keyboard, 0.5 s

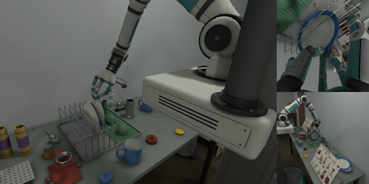R -193 341 765, -42 83 -36, -63 -55 -54, 0, tips 0 -6 145, 89 -29 145, 6 7 146, -6 7 146, -90 -29 145. Base. Camera 552, 2 37 93, 100 -6 0

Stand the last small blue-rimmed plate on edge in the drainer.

> f23 z11
